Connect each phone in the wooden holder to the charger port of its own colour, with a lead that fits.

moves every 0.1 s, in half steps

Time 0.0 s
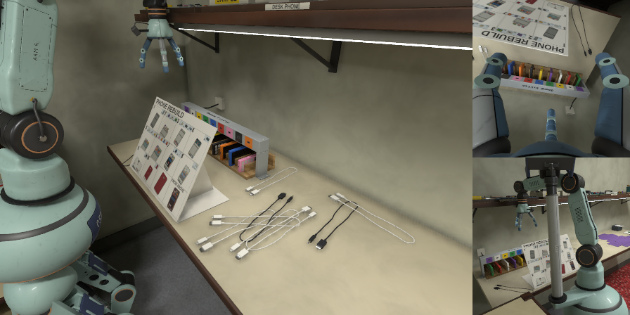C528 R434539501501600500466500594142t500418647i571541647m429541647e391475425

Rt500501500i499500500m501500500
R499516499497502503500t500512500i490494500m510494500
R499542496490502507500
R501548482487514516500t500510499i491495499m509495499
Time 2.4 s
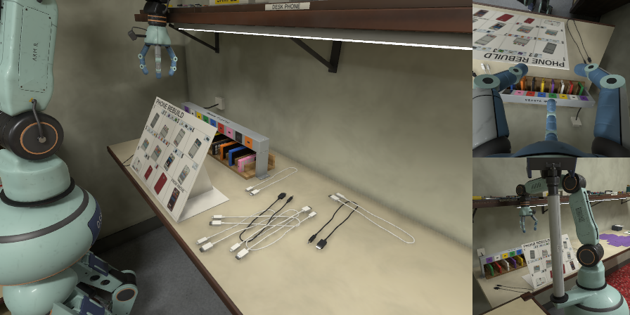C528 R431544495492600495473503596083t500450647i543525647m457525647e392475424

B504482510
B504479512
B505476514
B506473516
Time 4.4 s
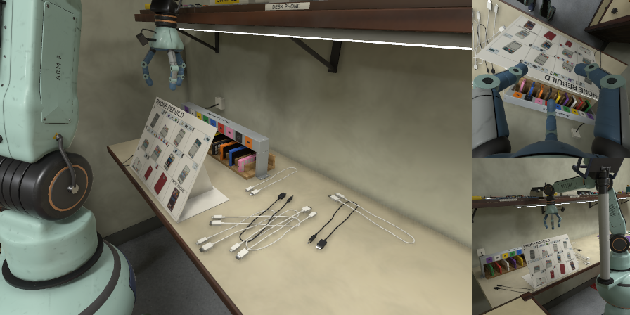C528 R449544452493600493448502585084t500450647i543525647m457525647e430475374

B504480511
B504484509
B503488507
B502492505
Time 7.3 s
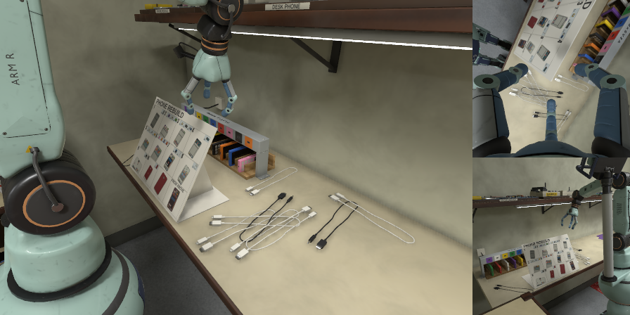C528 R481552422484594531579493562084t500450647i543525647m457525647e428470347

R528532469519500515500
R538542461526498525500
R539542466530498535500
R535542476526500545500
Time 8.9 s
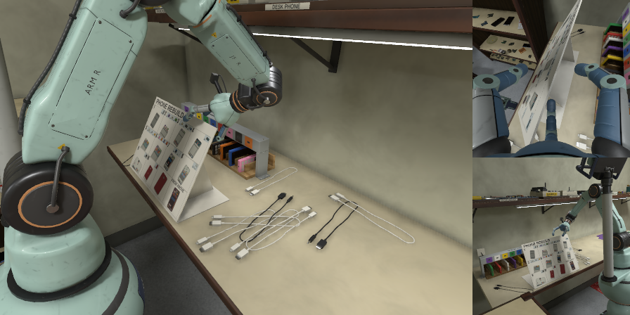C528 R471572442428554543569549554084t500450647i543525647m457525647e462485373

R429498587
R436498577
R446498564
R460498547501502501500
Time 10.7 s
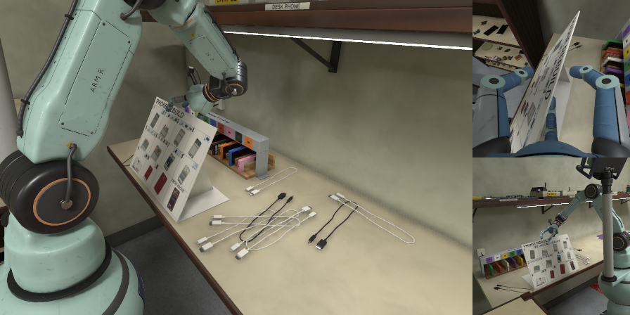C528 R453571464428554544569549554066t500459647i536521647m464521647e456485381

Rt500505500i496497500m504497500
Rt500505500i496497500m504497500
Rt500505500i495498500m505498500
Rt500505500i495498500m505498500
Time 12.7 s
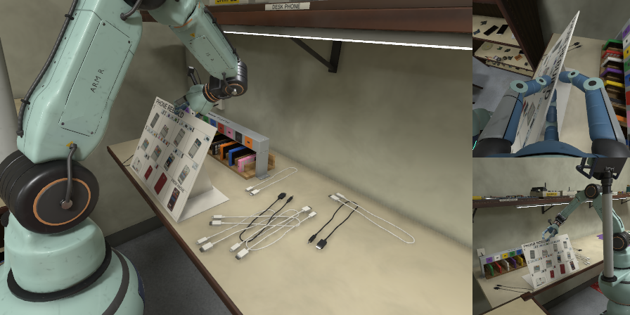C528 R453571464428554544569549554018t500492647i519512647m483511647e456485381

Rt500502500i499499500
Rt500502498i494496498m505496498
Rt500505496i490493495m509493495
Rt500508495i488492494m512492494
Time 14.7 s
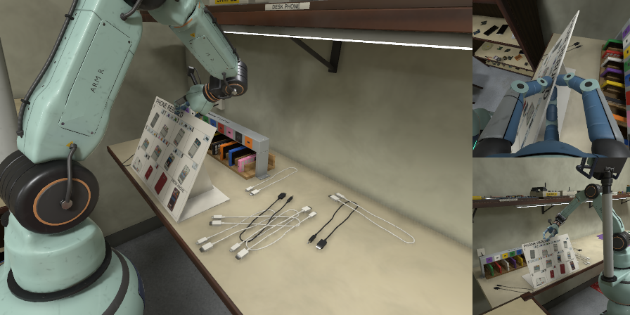C528 R453571464428554544569549554006t500494646i512508644m490507644e456485381

R487482490
R483476486
R483472480
R494470463
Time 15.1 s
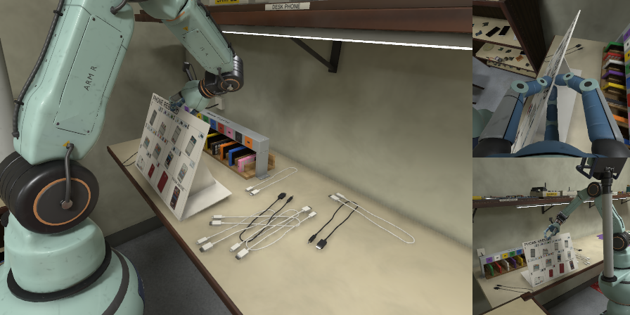C528 R450567461428554544569548554006t500493646i512507644m490508644e453482377

R508470443t500511494m499490498
R520472433
R526476430
R532482430
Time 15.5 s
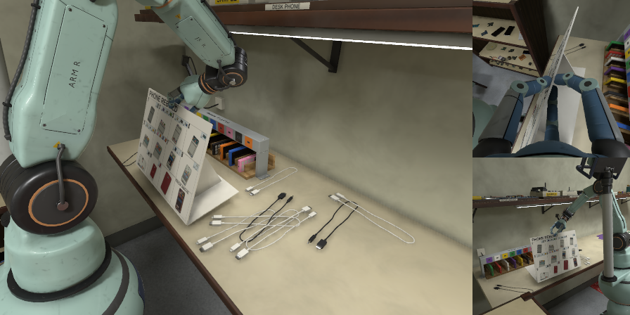C528 R453561448428554544569548554006t500493646i512506644m490508644e449478368

R539486432
R546494433
R553498431
R556500429i501496500
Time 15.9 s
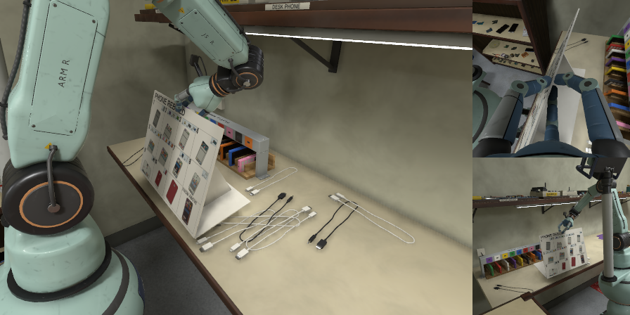C528 R462559433428554544569548554006t500493646i512506644m490508644e450476363

R559500426
R560500424
R561500423
R564500420
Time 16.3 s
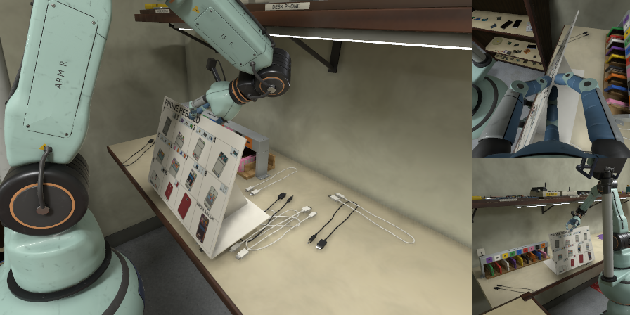C528 R475559417428554544569548554006t500493646i512506645m490508644e454477359

R566500419
R567500417500504500500
R568500419500508500500
R573500417499514499500
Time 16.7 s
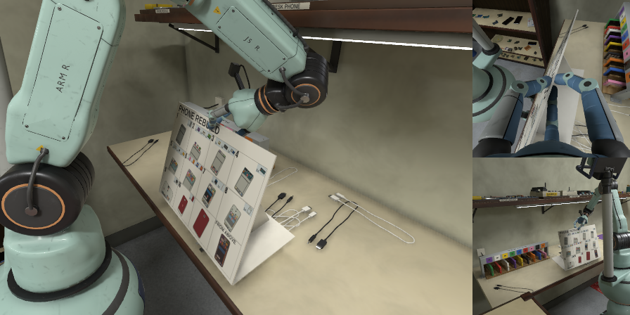C528 R489559399430553547571548552007t500493646i513506645m490508644e461479355

R575500417497522500500
R578500420499528501500
R580500421500534500500
R583500421500540500500
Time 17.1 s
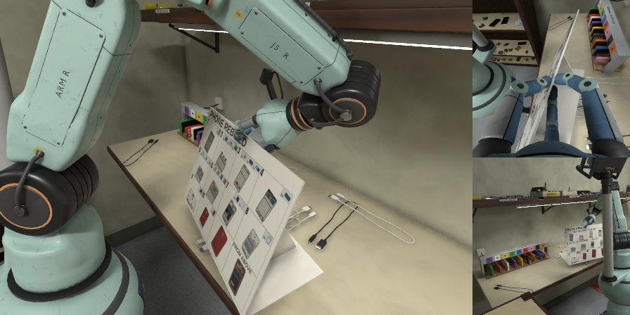C528 R506559382440554560580548536006t500493646i513506645m490508644e468482348

R583500421500542500500
R584500423500546500500
R584502423499548499500
R583502424497550500500
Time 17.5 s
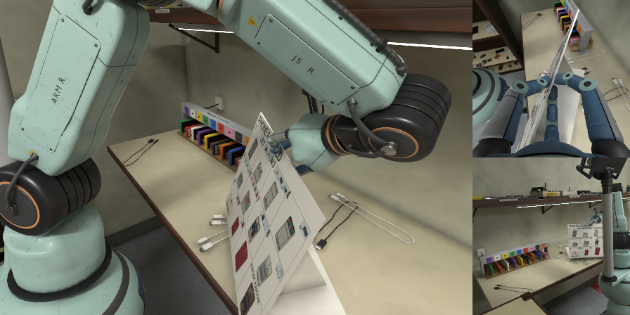C528 R524559366463554576587548508007t500493646i513506645m490508644e473485338

R583500427499550501500
R581500428500550500500
R581500428500550500500
R580500430500548500500
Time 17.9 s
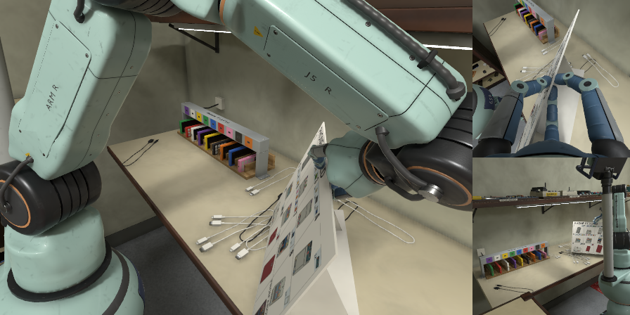C528 R542559351492554584584549476007t500493646i513506645m490508644e476487330

R578500431500546500500
R576500434500544500500
R573498434500540500500
R571500436500536500500
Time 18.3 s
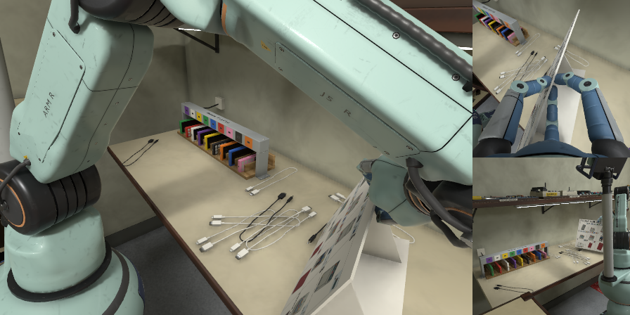C528 R559559336518554582573549452007t500493646i513506645m490508644e478490323

R569500436499532499500
R563500438499528499500
R560500441501524499500
R560504444501520499500
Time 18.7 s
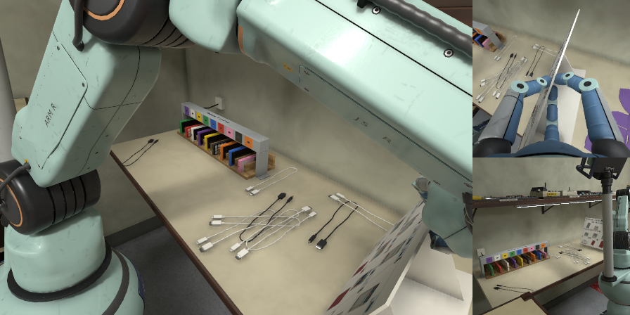C528 R571559324533554577563548439007t500493646i513506645m490508644e482495317

R562508448500516500500
R562514457500512500500
R559520465
R552524478500504500500
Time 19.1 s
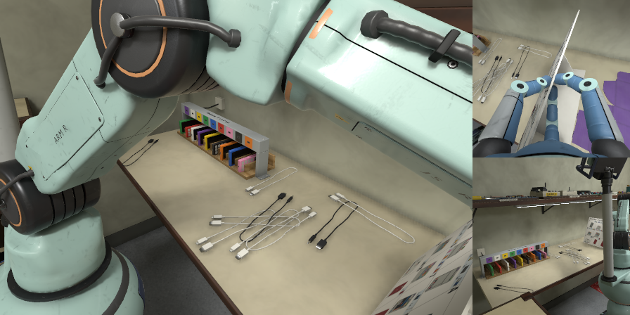C528 R586562313541554574557548433007t500493646i513506645m490508644e489505311

R545526491
R534526505
R524524512
R516524513
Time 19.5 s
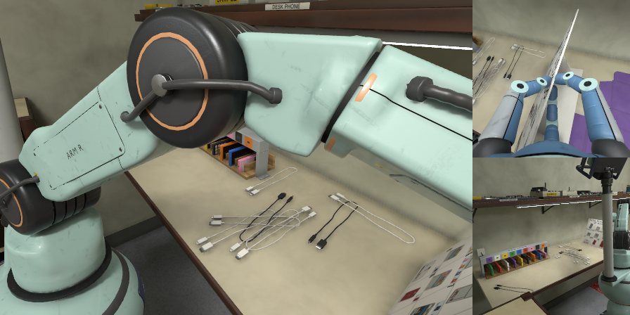C528 R593567313541554573556548433006t500493646i513506645m490508644e494513309

R510522510
R504518507
hold
hold
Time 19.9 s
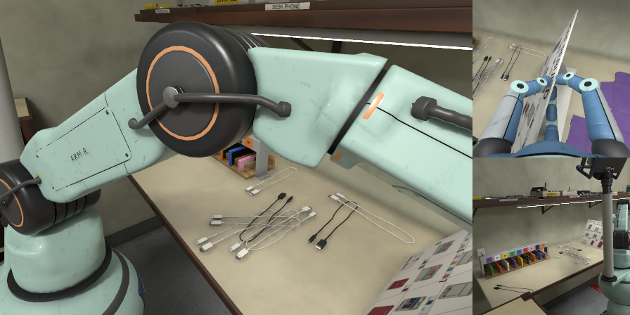C528 R595570314542554573556548433006t500493646i513507645m490507644e496515309

R499500501
hold
R499504501t500512493i500494498m499492499
R499506501
R500498500
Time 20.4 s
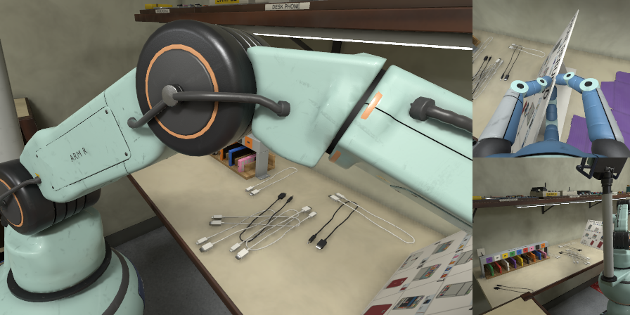C528 R595571314542554573556549433006t500493646i513507645m490507644e495515309

hold
hold
hold
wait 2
R501502501t500509495i500496499m501496499
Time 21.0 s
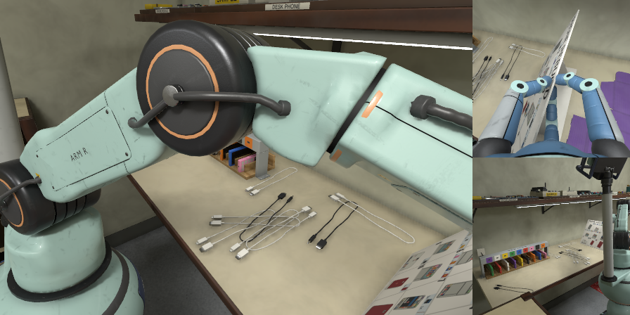C528 R595570314541554573556548433006t500493646i513507644m490507645e495515309

R501504501t500503499i500498500m500498500
R500504500t500499500i501500500m499500500
Rt500497500i503501500m497501500
Rt500495500i505502500m495502500
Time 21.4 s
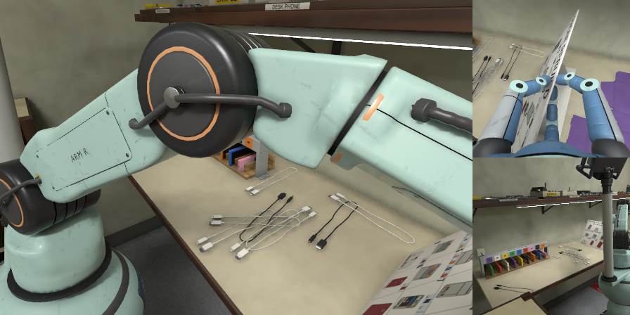C528 R595571314541554573556549433009t500491646i513508645m490508645e496515309

Rt500477499i518509501m482509501
Rt500468500i532517500m468516500
Rt500467500i540522498m459521498
Ri521512500m471515498
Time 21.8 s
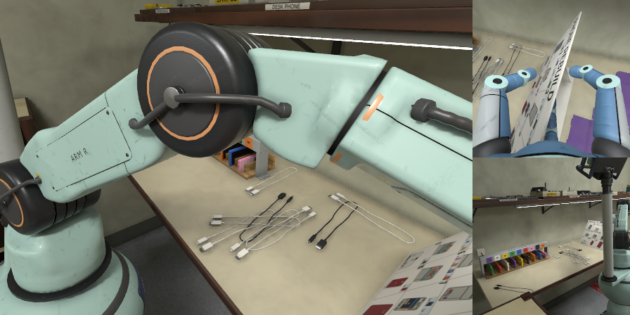C528 R595571314542554573556548433074t500460647i542524646m460523646e496515309

Ri502502500m494503500
Ri492496501m506496502
R501496499m509495502
R503492497
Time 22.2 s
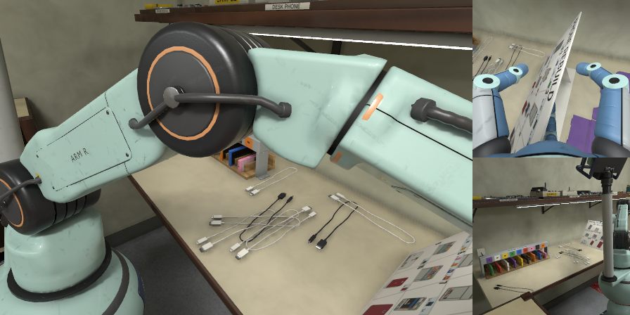C528 R595571314542554573556548433087t500451646i545526646m453527646e496515309

R504488496
R506482491
R507478490
R507476490
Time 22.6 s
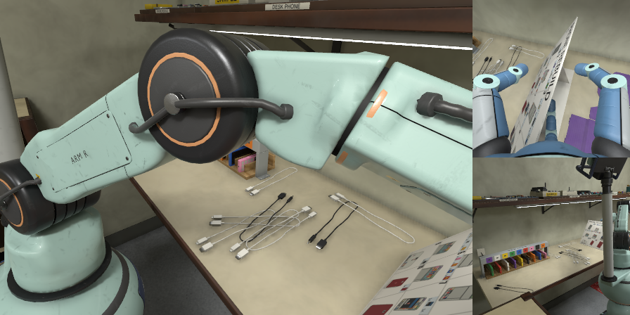C528 R597567312542554573556548433083t500451646i543525646m457525647e496516308

R508476491
R508476491
R510478490
R508476489
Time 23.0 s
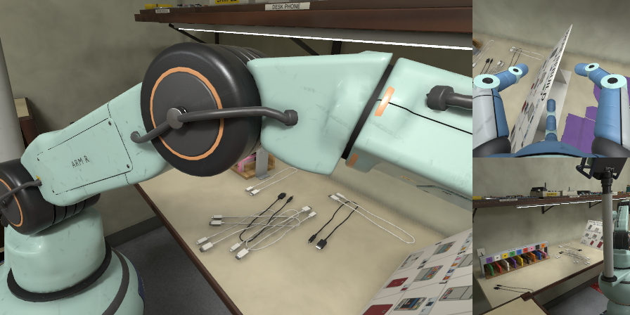C528 R598562310542554573556548432083t500451646i543525646m457525647e497519307

R508476489
R507478490
R507480493
R506482494
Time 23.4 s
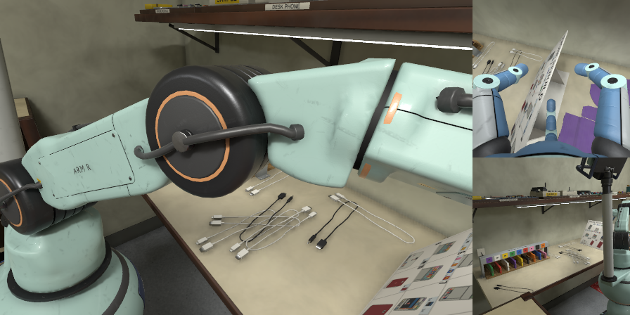C528 R600557308542554573556548433083t500451646i543525646m457525647e498522305

R503492494
hold
R500500500
hold
Rt500510500i491495500m509495500
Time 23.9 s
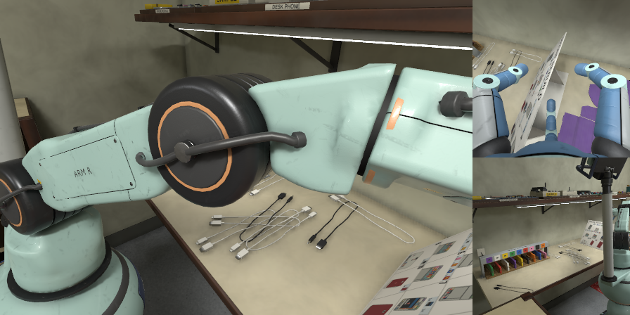C528 R600556308542554573556549433083t500451646i543525646m457525647e498523304

Rt500526501i486492500m514492500
Rt500526500
Rt500536488i493496500
Rt500539475
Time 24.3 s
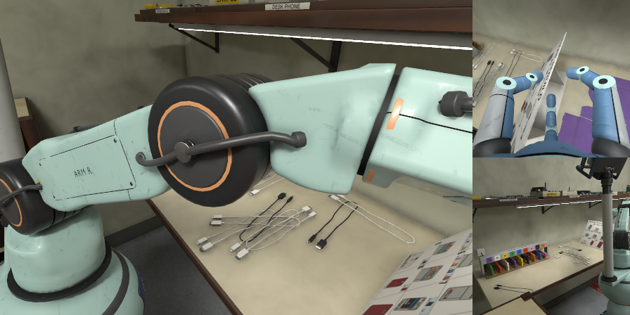C528 R600556308542554573556548433042t500482644i531518646m470517647e498523304

Rt500535474
Rt500526476
Rt500520479
Rt500512486
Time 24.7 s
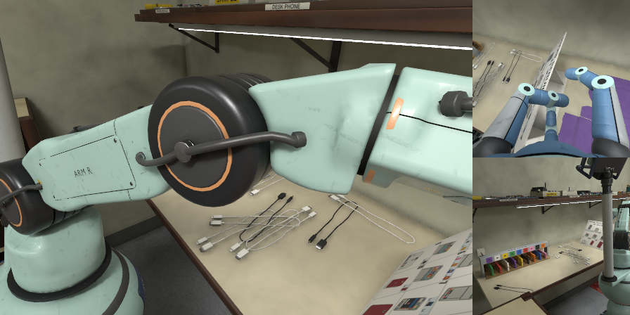C528 R600556308542554573556549433045t500524612i530517646m471517647e498523304

Rt500505490
hold
Rt500500497
Rt500499498
Ri492495500m509495500
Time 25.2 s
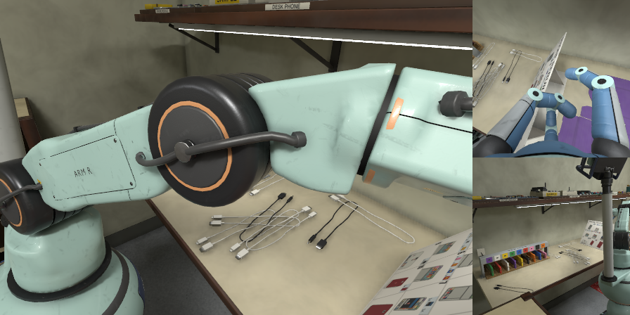C528 R600556308542554573556548433047t500528601i529517646m471517647e498523304

Ri485492500m514492500
hold
hold
Rt500501501
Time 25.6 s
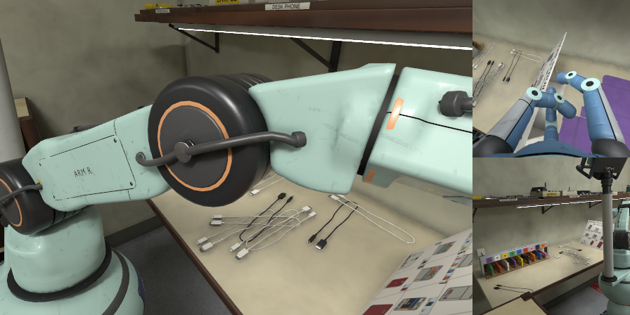C528 R600556308542554573556549433026t500528601i515509646m484509647e498523304

hold
hold
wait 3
R492506500503512511500
R483510500506526525500
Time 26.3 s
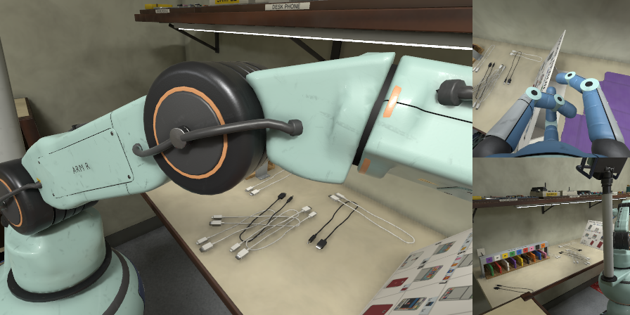C528 R599557308543555572548553430026t500529602i515509646m485509647e497521305

R470500507507538532500
R461488517505544535500
R451486533503548537500
R445494544502550535500
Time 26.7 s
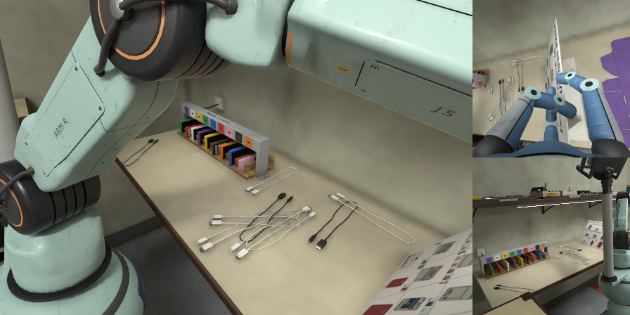C528 R591555312550564559509564423026t500529602i515509646m485509647e487501315

R440510559502550535500
R434528567502550535500
R436548577500544534500
R442562580500538531500
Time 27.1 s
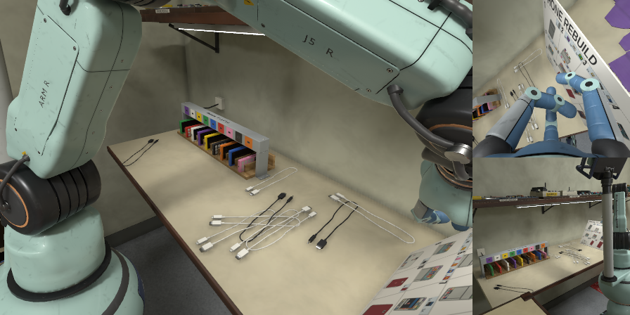C528 R577563327551575542467562429026t500529602i515509646m485509647e472485331

R449574578498532528500
R454580573497526525500
R460584570497522523500
R465588567499518521500
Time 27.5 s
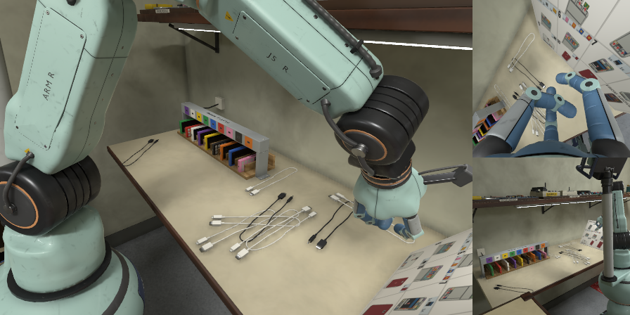C528 R568578340545583532445554436026t500529602i515509646m485509647e468482340

R468590564497514520500
R470592563497510520500
R472582554497508517500
R476566544497504511500
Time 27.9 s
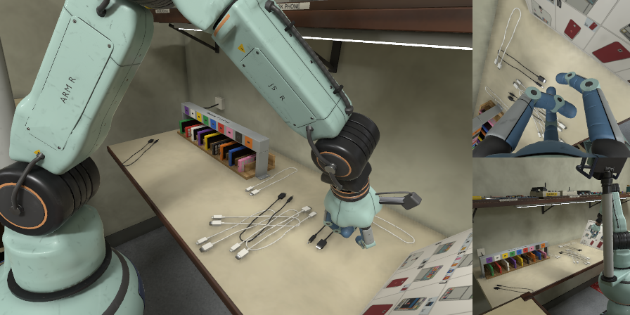C528 R561599355535590527433544441026t500529602i515509646m485509647e473485345

R481546534499500510500
R485530524500496508500
R490516513
R496506504
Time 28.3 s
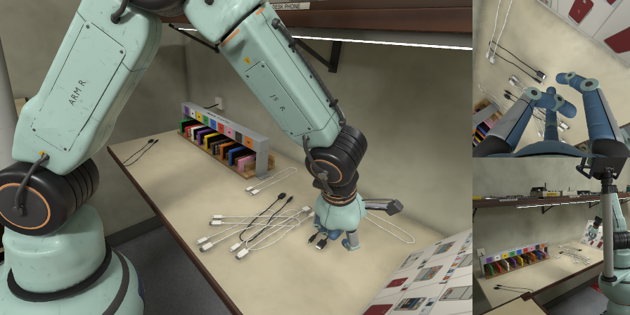C528 R558605359531591527432541439026t500529602i515509646m485509647e476487347

hold
hold
R500500500
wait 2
B500502500
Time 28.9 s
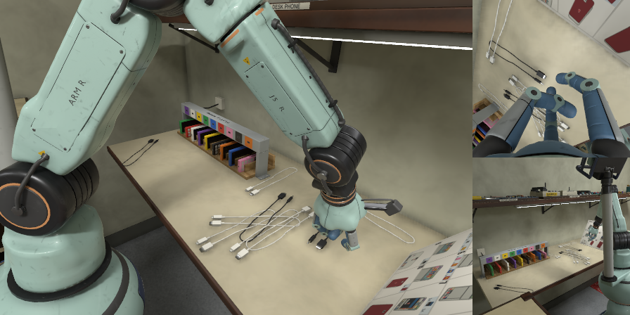C528 R558605359531591527432541439026t500529602i515509646m485509647e476487347

B500505500
B500510500
B500514500
B500518500
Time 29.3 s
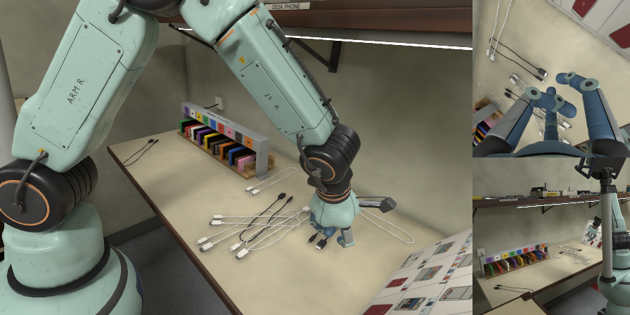C528 R556605362531591527432541439026t500529602i515509646m485509647e474487350

B500521500
B500524499
B500527499
B500529500
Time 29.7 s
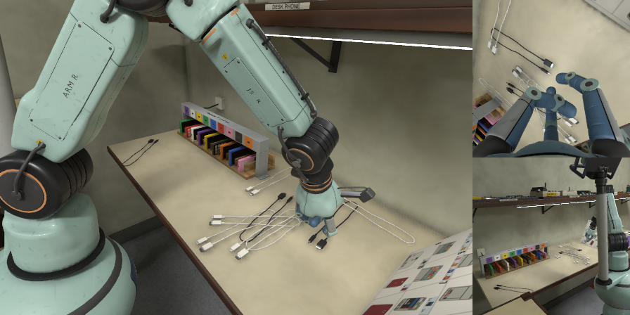C528 R550605370531591527432541439026t500529602i515509646m485509647e468487358

B500532500
B500534500
B500536499
B500537499
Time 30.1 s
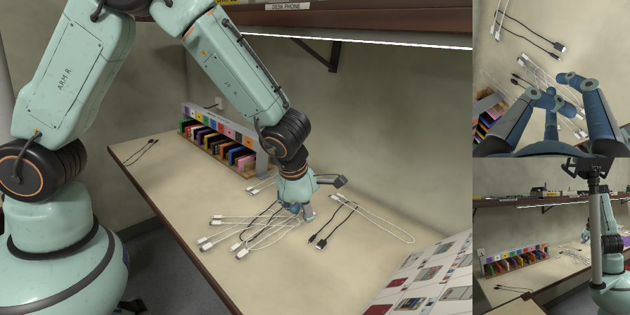C528 R542605380531591527432541439026t500529602i515509646m485509647e459487370

B500538500
B500539500
B500539500
B500538499
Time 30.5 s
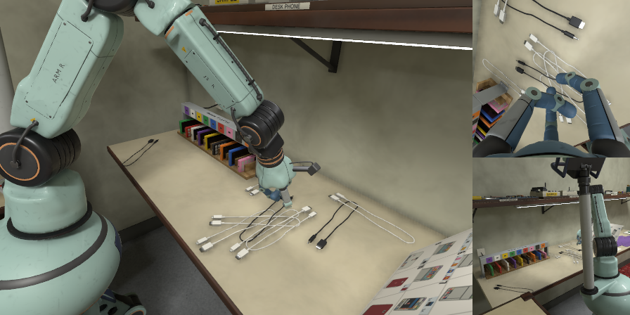C528 R530605395531591527432541440026t500529602i515509646m485509647e449487383

B500537499
B500536500
B500535500
B500533500
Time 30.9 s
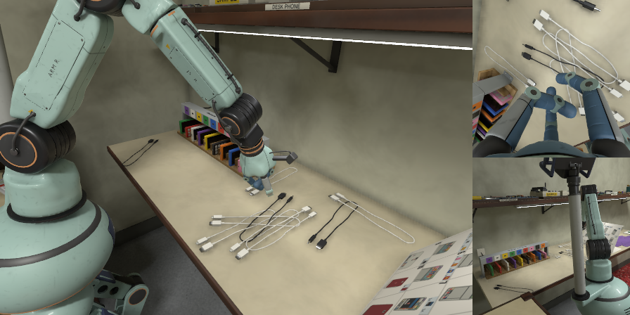C528 R521605407531591527432541440026t500529602i515509646m485509647e439487395

B500530499
B500528499
B500525500
B500521500
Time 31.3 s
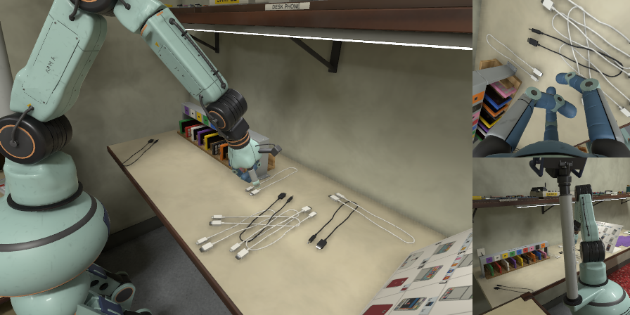C528 R513605417531591527432541440026t500529602i515509646m485509647e432487405

B500518500
B500515500
B500511500
B500507500
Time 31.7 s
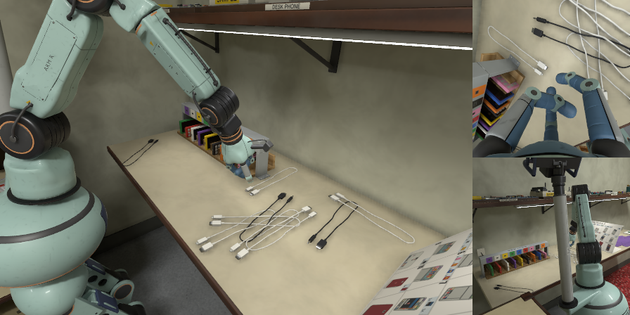C528 R509605422531591527432541440026t500529602i515509646m485509647e428487410

hold
hold
hold
hold
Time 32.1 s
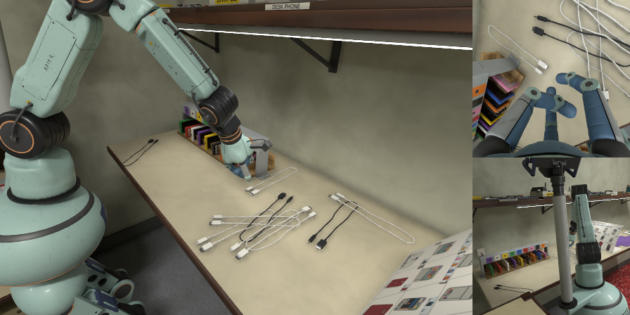C528 R509605422531591527431541440026t500529602i515509646m485509647e427487411

hold
hold
hold
hold
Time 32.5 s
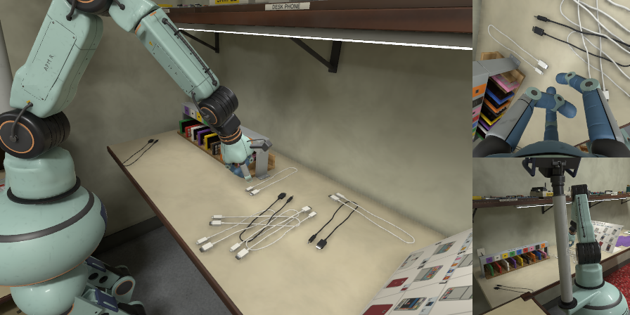C528 R509605422531591527432541440026t500529602i515509646m485509647e427487411

R500474500500500494500
R499452504500500489500
R493458524501502487500
R492488545503502489500
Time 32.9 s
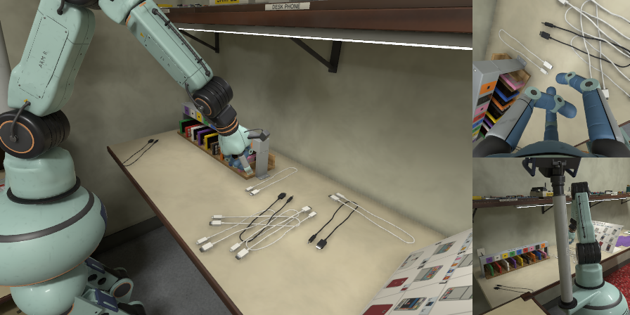C528 R509598424537589527434546440026t500529602i515509646m485509647e422483412

R495542548501500496500
R499586541500500506500
R500596531500500511500
R500580523499498510500
